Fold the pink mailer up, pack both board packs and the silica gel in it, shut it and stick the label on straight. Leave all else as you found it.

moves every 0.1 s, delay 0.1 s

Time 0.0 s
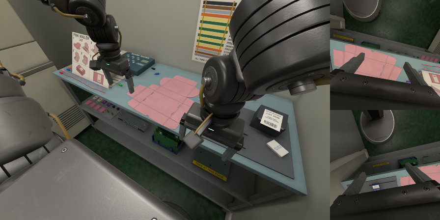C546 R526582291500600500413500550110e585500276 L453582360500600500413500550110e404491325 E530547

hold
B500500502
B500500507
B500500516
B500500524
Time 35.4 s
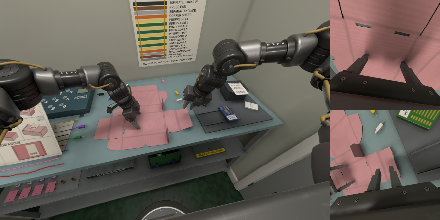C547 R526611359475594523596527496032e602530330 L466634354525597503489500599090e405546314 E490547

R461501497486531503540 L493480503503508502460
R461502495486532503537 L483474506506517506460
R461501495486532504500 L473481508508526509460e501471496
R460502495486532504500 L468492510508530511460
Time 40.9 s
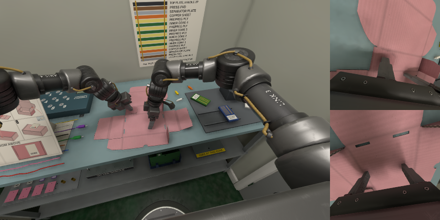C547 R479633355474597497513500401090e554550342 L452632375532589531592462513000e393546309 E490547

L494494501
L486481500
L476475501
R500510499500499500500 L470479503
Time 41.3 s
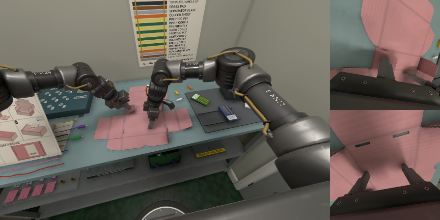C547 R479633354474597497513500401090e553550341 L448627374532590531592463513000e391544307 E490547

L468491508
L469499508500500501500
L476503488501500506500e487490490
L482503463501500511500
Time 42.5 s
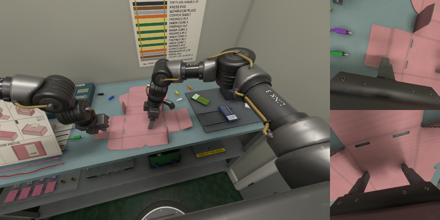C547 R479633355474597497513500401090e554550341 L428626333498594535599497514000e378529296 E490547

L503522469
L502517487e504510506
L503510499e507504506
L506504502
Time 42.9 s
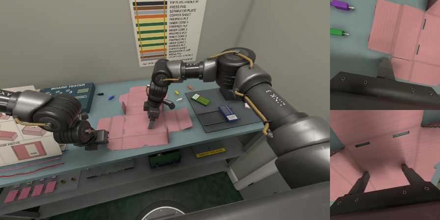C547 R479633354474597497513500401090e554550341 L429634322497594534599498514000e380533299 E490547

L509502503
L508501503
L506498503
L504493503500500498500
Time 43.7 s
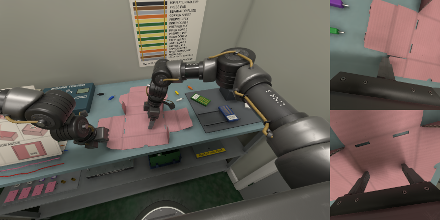C547 R479633355474597497513500401090e554550341 L432630323507594533598488514000e377532296 E490547

L517488506499501480500
L523490506499501483500
L532491508500501489500e503503504
L537493508e518494519
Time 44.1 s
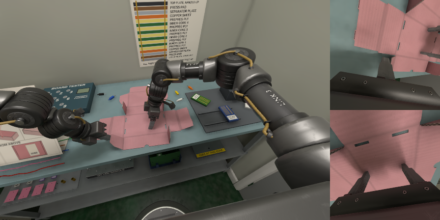C547 R480633355475597497514500401090e554550341 L439625324530590531593465513000e364537285 E490547

L535497507500500498500
L532503506
L526511506
L523517505
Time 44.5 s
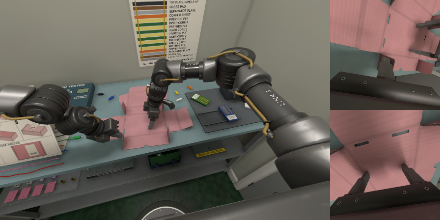C547 R479633354474597497514500401090e554550341 L452624326532590531592463513000e373535293 E490547

L517521504
L512522503
L506519502
L502514501
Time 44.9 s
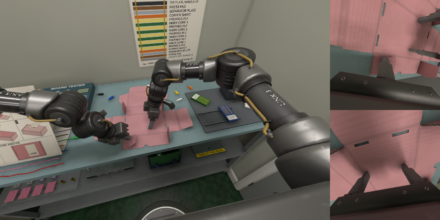C547 R479633354474597497514500401090e554550341 L458632327532589531592463513000e379541300 E490547

L500509501
L499507501
L494494500
L486480499e491479489
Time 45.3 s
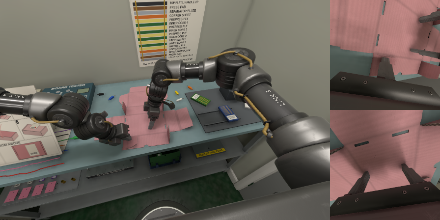C547 R479633355474597497514500401090e554550341 L458632327533589532592462513000e380543301 E490547

L477475495
L472479492
L472486493
L476488497
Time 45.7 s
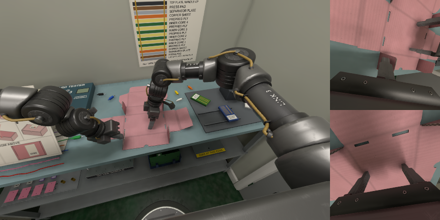C547 R479633354474597497514500401090e554550341 L450623324532589531592462513000e373536294 E490547

L484492499
L491496501
L496499501
hold
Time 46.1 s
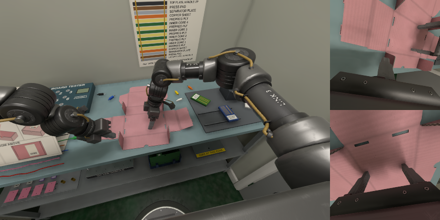C547 R479633354474597497514500401090e554550341 L444620323532589531592462513000e367534287 E490547

hold
L499501502
hold
L489503507497500503500
L471507516492501508500
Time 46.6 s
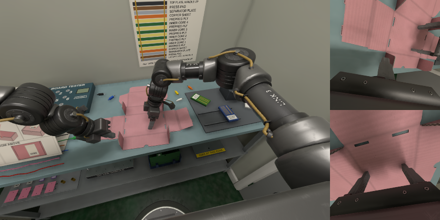C547 R479633354474597497514500401090e554550341 L444620323532590531592463513000e366534287 E490547

L456510524488502511500e507488503
L450511527486502512500
L449510527486502513500
L450509526486502513500
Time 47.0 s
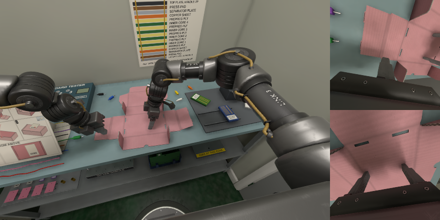C547 R479633354474597497514500401090e554550341 L429623330521596518596476515000e368531288 E490547

L454514524487502512500
L462523520489501511500
L474527514493501508500e517516519
L487523508e507519511
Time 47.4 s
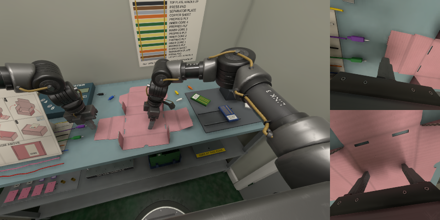C547 R479633354474597497514500401090e554550341 L412628339506600500599494515000e376531295 E490547

L497515503499500501500e502514505
L503507501e503508504
L506503502
L507502503
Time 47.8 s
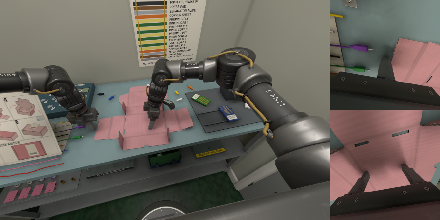C547 R479633354474597497514500401090e554550341 L409634341502600497599498515000e378536298 E490547

L507501503503500499500
L506499502509500497500
L505495502515500494500
L507489502518499492500
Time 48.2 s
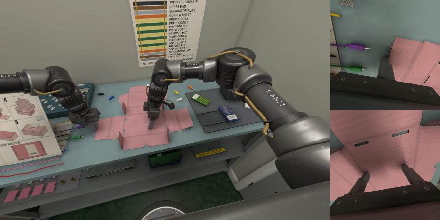C547 R479633354474597497514500401090e554550341 L411634341503600501599497515000e377536297 E490547

L509485503518498492500
L512481504517498491500
L515479504516498492500
L517479505514498493500
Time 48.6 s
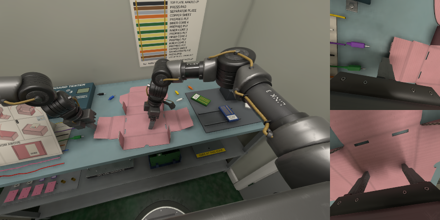C547 R480633354475597497514500401090e554550341 L413629342511596525598485515000e365537286 E490547

L519482505510499495500
L521484505506499497500
L516487505502500498500
L504490503498501498500
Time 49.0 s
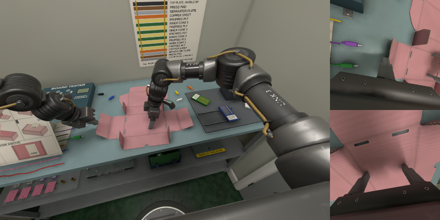C547 R480633355475597497514500401090e554550341 L418621342516591540596477515000e362536281 E490547

L493491501495501498500
L487488499494501498500
L493487497493495498540e503485498
L508489492491483497540
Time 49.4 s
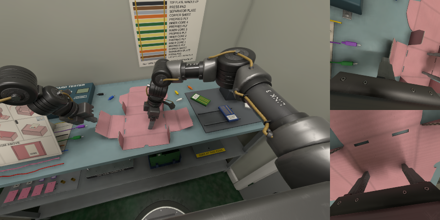C547 R479633354474597497514500401090e554550341 L417616342518592535596476515000e361533280 E490547

L521493488489472496540
L527498486488467495540
L527501486488466494540
L527503485488465494535
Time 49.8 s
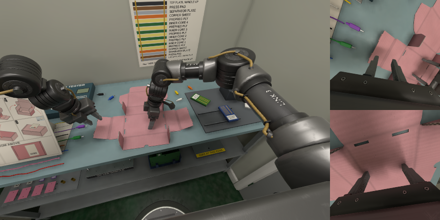C547 R479633354474597497514500401090e553550341 L423613338513595528585475546044e367527285 E490547

L527502485488465494500e526493521
L528502484488465495500e524492519
L528501485488465495500e523495518
L529502485488465494500e521499516
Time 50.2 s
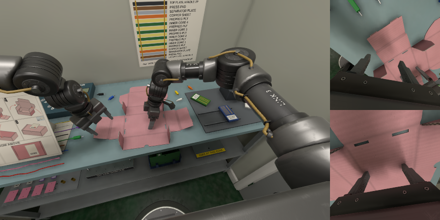C547 R479633354474597497514500401090e554550341 L434613331510598518551480583079e376525293 E490547

L528502485488465494500e518501514
L529503484488465494500e517503513
L525514487489470495500
L517536491492479496500
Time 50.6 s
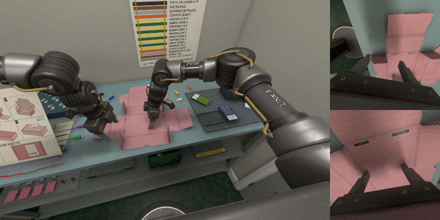C547 R479633354474597497514500401090e554550341 L447614324512599506500494600079e385526300 E490547

L508541499496488498500
L501527505498495499500
L499504511500499500496
L498489513500500500500
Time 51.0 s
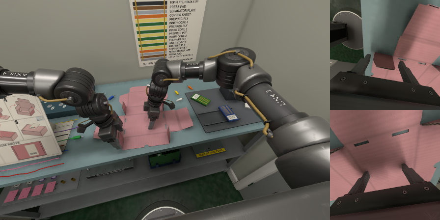C547 R479633354474597497514500401090e554550341 L450626322514599502485500599079e387535304 E490547

L498482517500500500493
L496480523
R499511500 L495483529500500500493
L494488535501500500500e506490501
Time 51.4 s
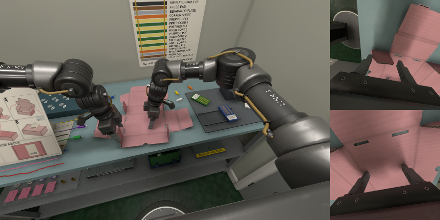C547 R479633355474597497513500401090e554550341 L450620328514599501485501599070e388531303 E490547

L494497539502500500492e510495504
L493505540502500500500
L493512536
L494515530
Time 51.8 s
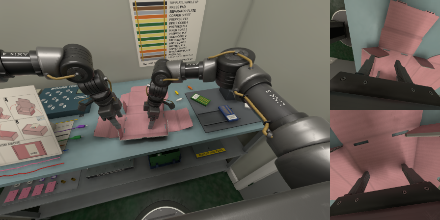C547 R479633355474597497513500401090e553550342 L448615342514599501485501599056e392529306 E490547

L496516522
L496516514
L497514508
hold
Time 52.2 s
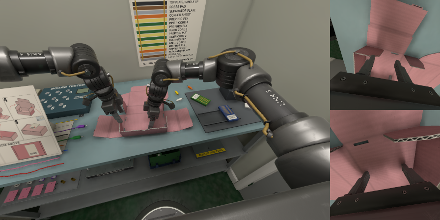C547 R479633355474596497513500401090e553550341 L447618349514599501485501599055e395531307 E490547

hold
hold
R500501500
R500489500
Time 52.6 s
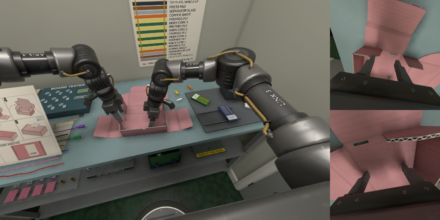C547 R479633355474596497513500401090e554550341 L446619350514599502485500599055e395531307 E490547

R503467501500500500500
R507447501500502500485
R509446490498511500500
R509459478495520499500e516476498
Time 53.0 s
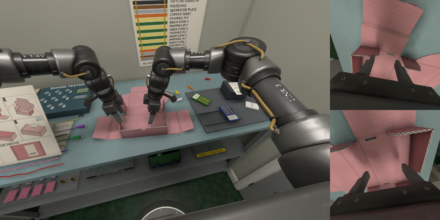C547 R481619354474597497511500401090e556543340 L446620349514599502485501599056e395531307 E490547

R506478467492528499500e511479497 L500504499
R503493463491531499500e506488498
R495513466492528499500
R488530475493522499500
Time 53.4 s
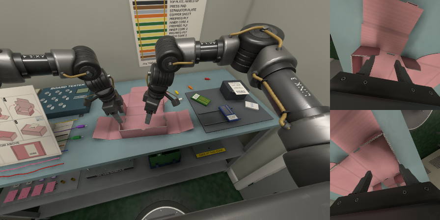C547 R483611341474597498474491404075e561535339 L446620349514599502485500599056e395532307 E490547

R486546492496512499500
R489551506498505500500
R495545509
R499532506 L501501500500500500521
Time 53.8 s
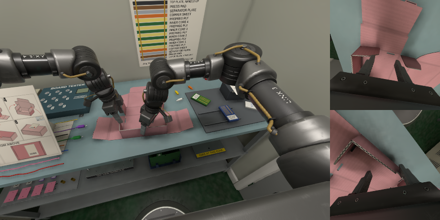C547 R478628339474597496460486410076e556546341 L446620349514599502485500599056e395532307 E490547

R500517502 L500488508
R500511501500500500494 L498475518500501500500
L495478537
L494492548500502500500
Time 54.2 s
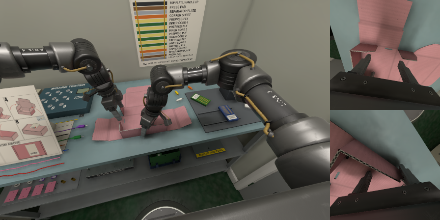C547 R478632340474597499460488409076e555551342 L446614354514599502485500599077e397529308 E490547

L494504550
L494508543
L496508530501501500500
R500510501498501500506 L498505518
